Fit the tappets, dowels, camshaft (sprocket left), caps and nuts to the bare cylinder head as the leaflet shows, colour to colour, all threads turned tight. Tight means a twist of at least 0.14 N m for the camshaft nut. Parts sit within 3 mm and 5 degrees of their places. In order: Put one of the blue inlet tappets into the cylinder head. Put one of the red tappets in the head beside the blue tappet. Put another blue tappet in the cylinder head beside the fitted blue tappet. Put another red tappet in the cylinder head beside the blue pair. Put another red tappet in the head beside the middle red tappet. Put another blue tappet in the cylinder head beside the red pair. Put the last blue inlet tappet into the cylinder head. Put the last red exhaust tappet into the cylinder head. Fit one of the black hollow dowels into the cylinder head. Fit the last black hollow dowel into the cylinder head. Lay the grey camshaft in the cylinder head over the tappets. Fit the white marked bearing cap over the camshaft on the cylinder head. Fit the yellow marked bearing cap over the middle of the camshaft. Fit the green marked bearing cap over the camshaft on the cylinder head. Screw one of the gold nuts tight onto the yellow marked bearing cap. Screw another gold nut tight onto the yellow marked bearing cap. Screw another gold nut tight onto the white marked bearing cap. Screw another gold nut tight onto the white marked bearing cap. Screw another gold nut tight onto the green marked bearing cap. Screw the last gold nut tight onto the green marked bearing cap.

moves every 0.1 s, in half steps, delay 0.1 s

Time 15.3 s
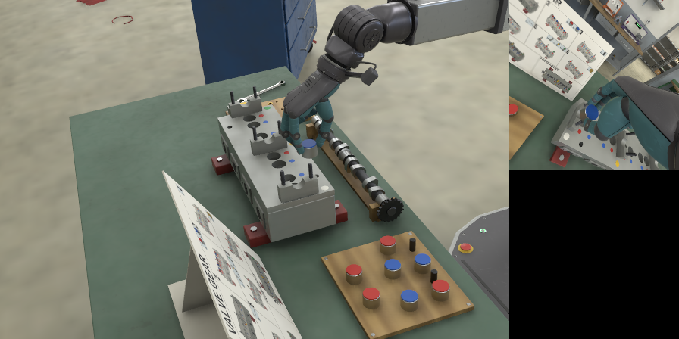C533 R509660509500600500403500474024t515529622i524568623m506567623r492529564l483531556e557614532

R452550563500496500500
R462562548500496500500
R474564533
R483554522500498502500
R490538513
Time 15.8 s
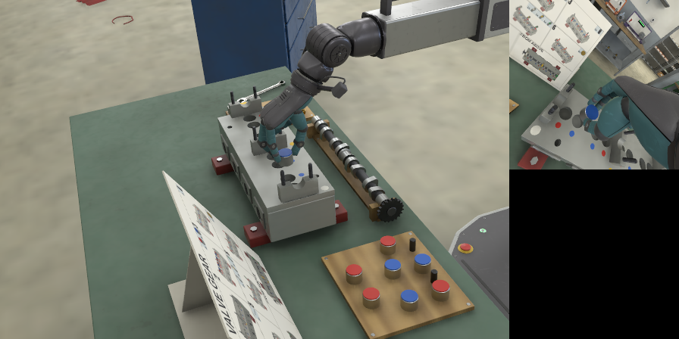C533 R499675523500600500404500471024t515529622i524568623m506567623r492529564l483531556e547625545

R495520505
R500508504
R500500502
hold
hold
hold
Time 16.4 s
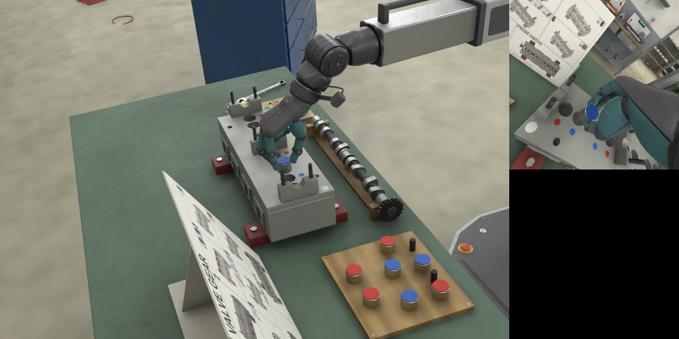C533 R498679524500600500404500471024t515529622i524568623m506567623r492529564l483531556e546630547

R502508500
R506516499
R506518499
R506516499
R502512500498500502500
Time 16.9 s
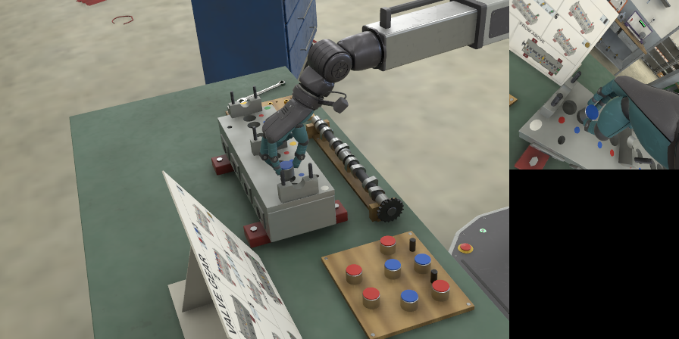C533 R499682523499600500404500471024t515529622i524568623m506567623r492529564l483531556e547633547

R498508502
R498506504500500500500
R498506504
R498510502
R498514500
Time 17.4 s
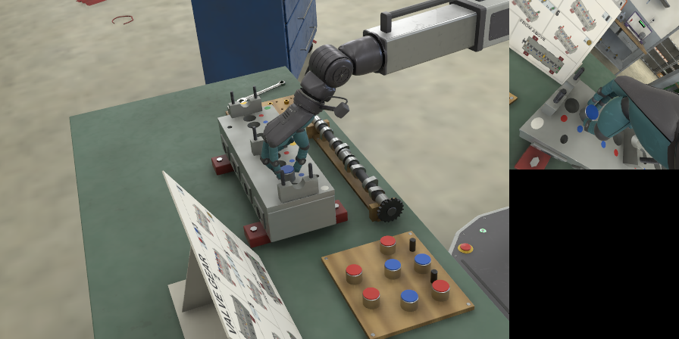C533 R499685523499600500404499470024t515529622i524568623m506567623r492529564l483531556e547635547

R500510502
R500504502
hold
hold
R498500502500498500500t501506499i499496500m500496499r500500499
Rt501500500i500501500m500499500r500500501
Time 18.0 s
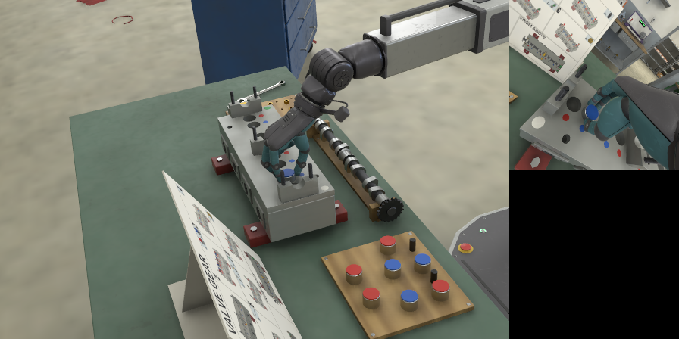C533 R499687523499600500404499471024t515529622i524567623m506567623r492529564l483531556e547637547

Rt500499500m500501500r499500500
R500498502r500500499
R500490502500502500500t499499500i500501500m500501500r500500499
R500478500i500501500m500501500
R500470498t500495500i500505500m500505500r500500501l500500501
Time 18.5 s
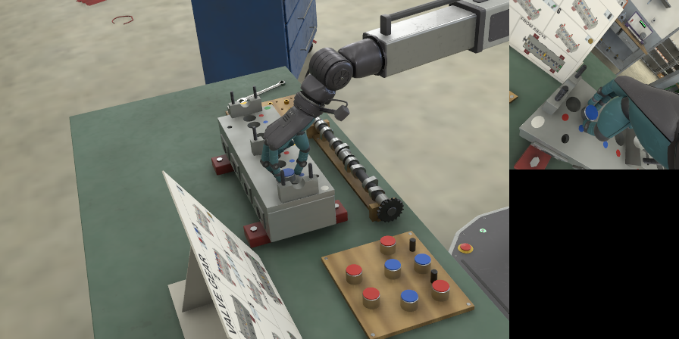C533 R499686523499600500405499470028t515526622i524569623m506569623r492529564l483531556e547636547

R500464496t500493500i500506500m500507500r500500505l500500502
R505452489r499501510l500500507
R511442477l500500510
R519440460r499502508l499501507
R529448445l499501507
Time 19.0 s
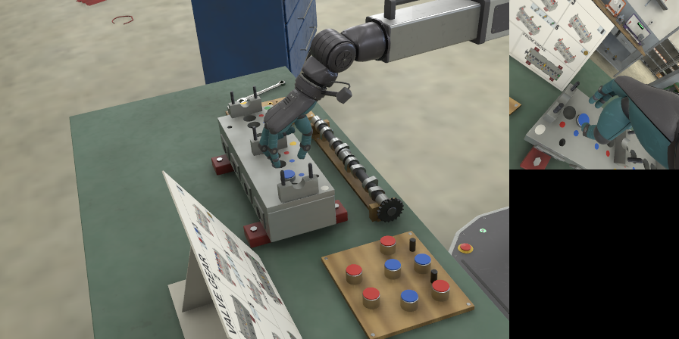C533 R501674520499600500404499471040t515520622i524575623m506576623r492530573l483531563e549626544

R539464428500500498500i499500500r500501503l500501505
R545478415l500501504
R545492411
R545502411
R547518413
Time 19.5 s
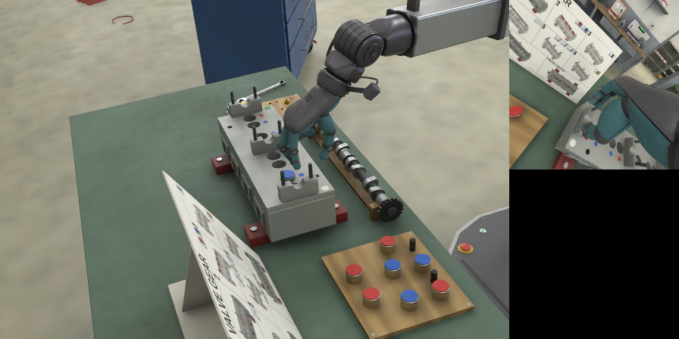C533 R512665500499600500404499471041t515520622i523575623m506576623r491531578l482532570e557619526

R544534419
R537556428
R529574441
R521586456498498498500
R518590468
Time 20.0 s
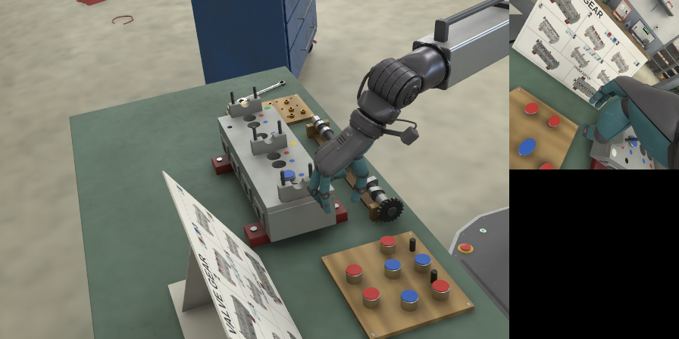C533 R523677478499600500404500471041t515520622i523575623m506576623r491531578l482532570e567629507

R513582475
R510568481
R505548489
R503530494
R500512500
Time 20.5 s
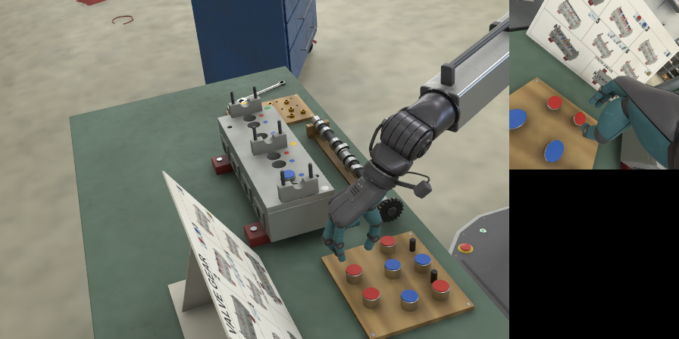C533 R527698471500600500405500470041t515520622i523575623m506576623r491531578l482532570e569646501

hold
R500500502
hold
R498502502
R496516503500502500500
R494532503
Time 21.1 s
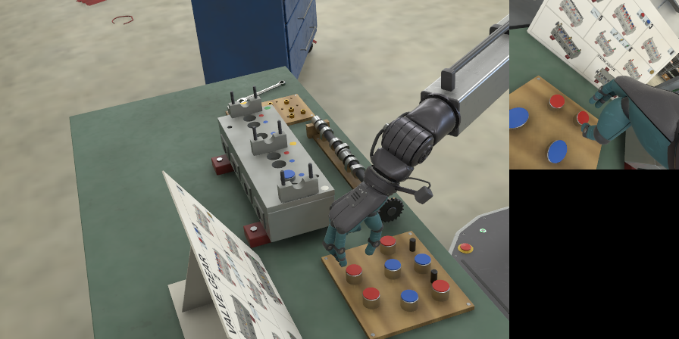C533 R527700471500600500405500470041t515520622i523575623m506576623r491531578l482532570e569648501

R496534503
R498530504
R498526502
R498522502
R498512502
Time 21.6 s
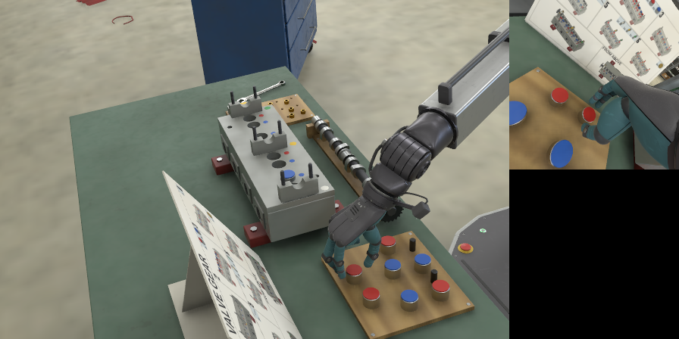C533 R526708471500600500404500471041t515520622i523575623m506576623r491531578l482532570e569655501

hold
R500500502
hold
Rt500502500i500498500m500498500
Rt500505500i500495500m500494500
Rt500509500i500492500m500491500
Rt500511500i500490500m500490500
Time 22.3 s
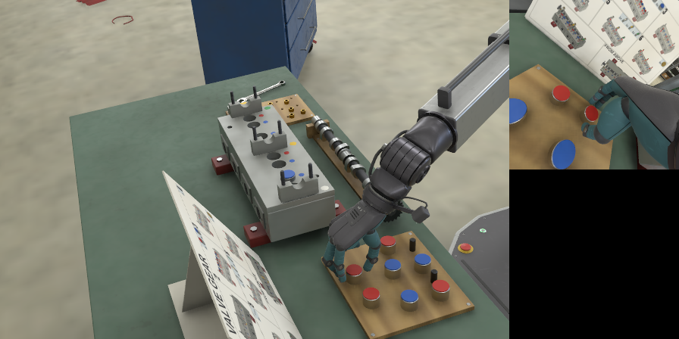C533 R526710471500600500404500471037t515521622i523573623m506574623r491531578l482532570e569657501

Rt500503499i500498499m500498499
Rt501507498i500497499m500497498r500499497l501500499
Rt501512496i499495499m500495498r500499496l501499496
Rt501513496i499494499m500494498r500499496l502499496
Ri499493499m500493498r500499496l502499496
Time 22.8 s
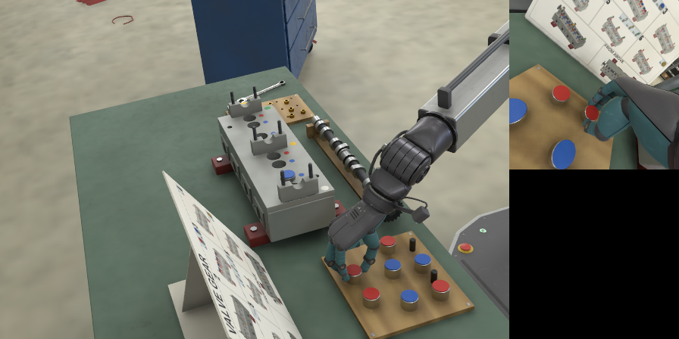C533 R526710471500600500404500471025t515528622i524568623m506568622r491531576l482532568e569657501

R498492502i499492499m500492498r500499496l502500496
R498482502r500499496l501499496
R500470500r500499496l501499496
R500456500t502513496r500499496l500499496
R498434502
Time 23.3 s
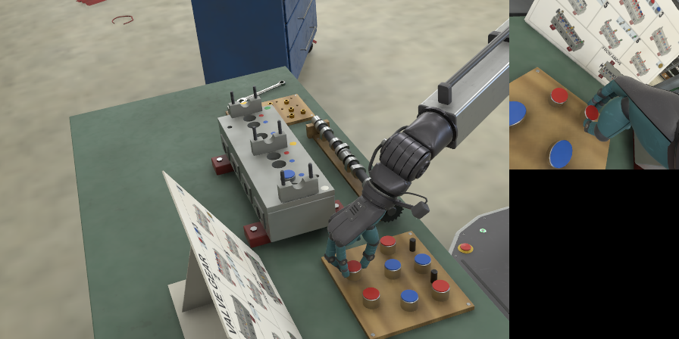C533 R526707471500600500404500471024t515528622i523567623m507567623r492529571l484531562e569654501

R498418502r500499496l500500498
R498404502r500500496l500501498
R498398502
R497396506
R492400513r500500497
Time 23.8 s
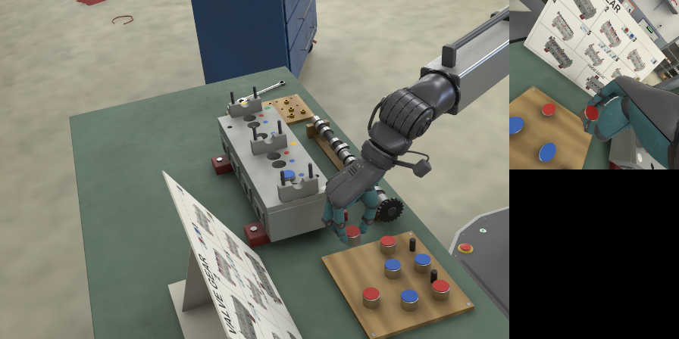C533 R526683471500600500404500471024t515528622i523567623m507567623r492528566l483531557e569634502

R480416532
R470436549
R462456568
R452476585
R449490589
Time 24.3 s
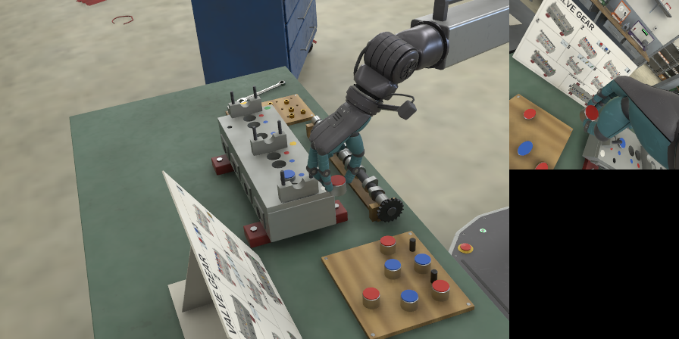C533 R520663482500600500404500471024t515528622i523567623m507567623r492528565l483531556e564616511

R449498591
R449504591
R449508589
R454518577
R467532558
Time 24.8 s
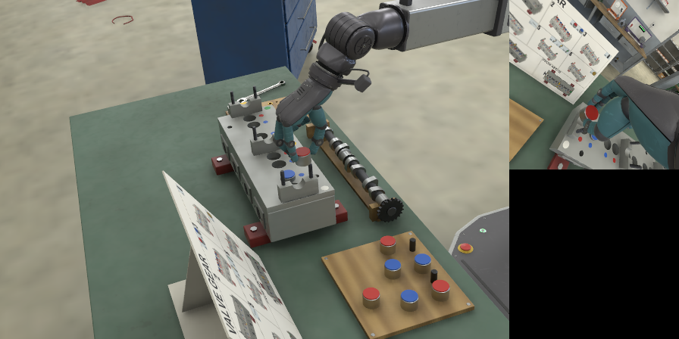C533 R506663506500600500404500470024t515528622i523567623m507567623r492528565l483531556e552616532

R480548536
R490560517
R497556506
R500546502
R500526502
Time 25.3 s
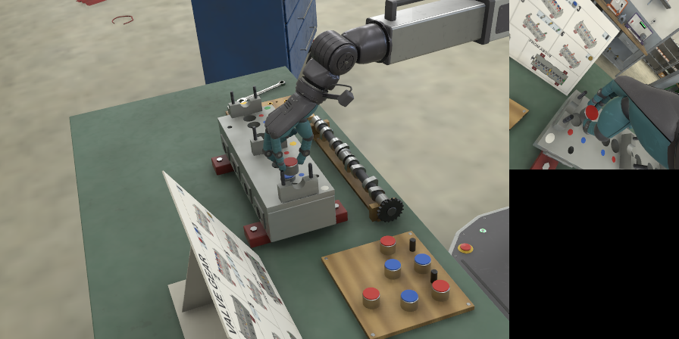C533 R501676515500600500404500471024t515528622i523567623m507567623r492528565l483531556e548628540

hold
hold
Rt501512497m499494498r500501498
R498500500
R500506500500500502500
R502512500498500504500
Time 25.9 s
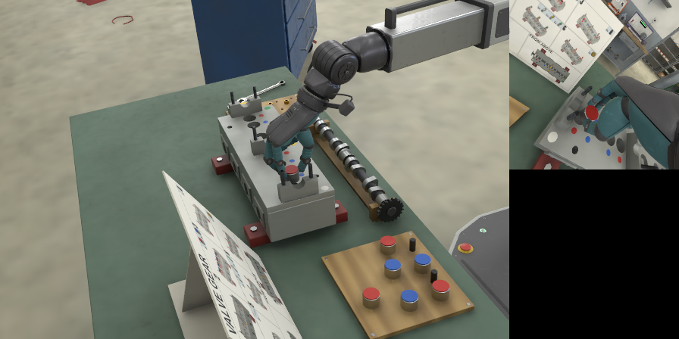C533 R501679515500600500404500471024t515528622i523567623m506567623r492529564l483531556e548631540

R502514498496500503500
R502514498496500502500
R500512500
R498508502
R498506504
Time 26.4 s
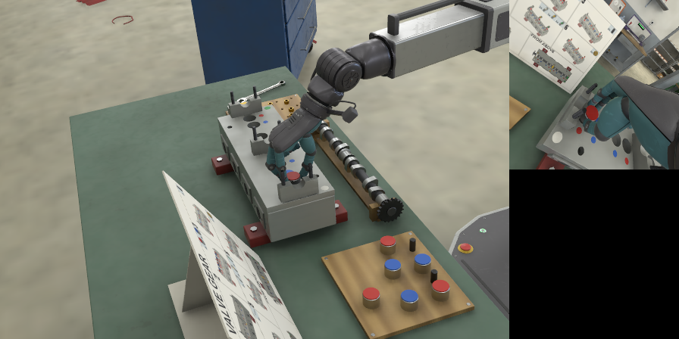C533 R502683514498600497404497471024t515528622i523567623m506567623r492529564l483531556e550635540

R498506504
R498510502
R500516500
R498514502
Rt500514496m500496499
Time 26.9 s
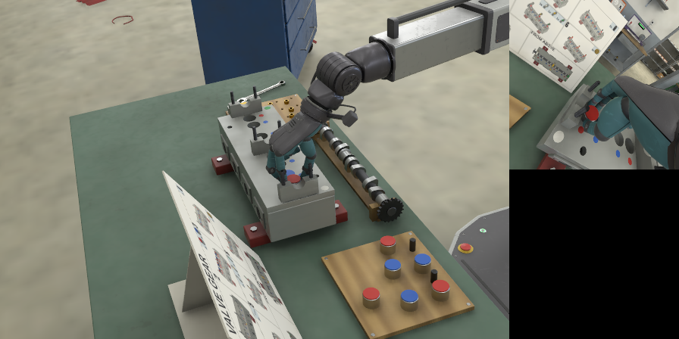C533 R502685514498600497404497471024t515527622i523566623m506566622r492529564l483531556e550637540

R498500502
hold
Rt500510497i500495499m500496499
Rt500503499i500498499m500499499r500500499
Rt500499500i500501500m500500499r499500500
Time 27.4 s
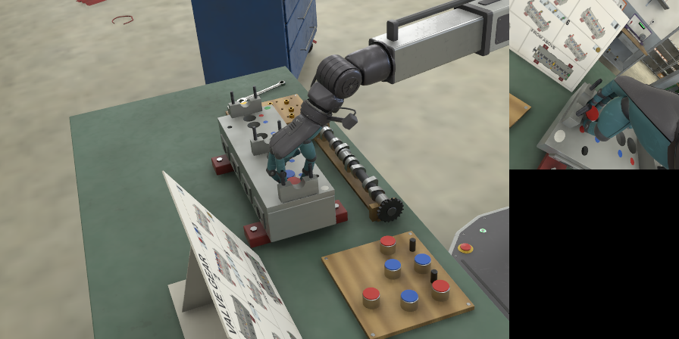C533 R502686515498600497404497471024t515527622i524567623m506566623r492529564l483531556e550637540

Rm500501500r499500500
R498498502t501500500i500501500m500501500r500500499
R500490502t500499500i500501500m500501500r500500499
R500478502t500497500i500503500m500503500
R500466500t500494500i500508500m500507500r500500503l500499504
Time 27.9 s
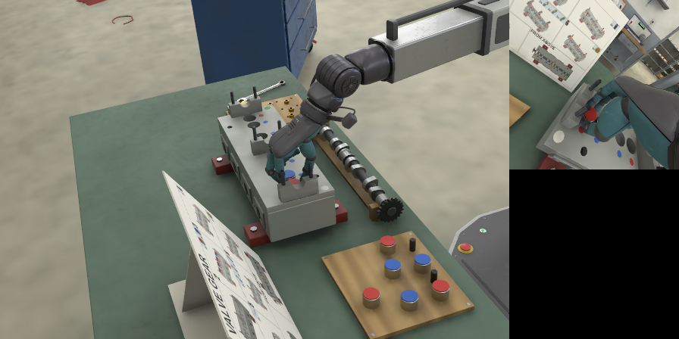C533 R502685515498600497404497471028t515525622i524568623m506567623r492529564l483531557e550637540

R498456500m500507500r500501506l500500505
R500442502l500501510
R502430500l500501508
R515436490r499501503l500500503
R533450476r499501503l500501502
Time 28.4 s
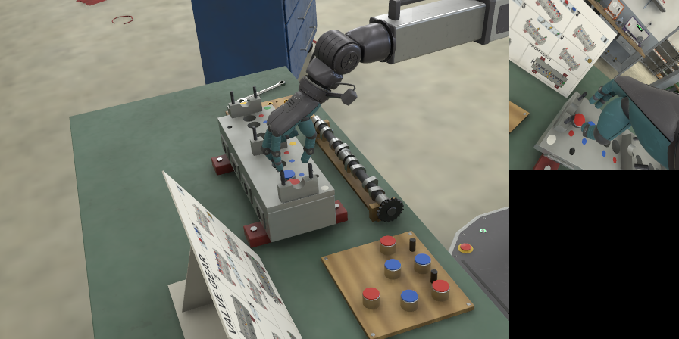C533 R502672514498600497404497471041t515520622i524576623m506575623r492530571l482531565e550625540

R555466460502500500500r499501503l500501502
R572480450r500501503
R579490445500500498500r500501503l500501502
R581496443500500498500l500501502
R582500441r500500502l500500503
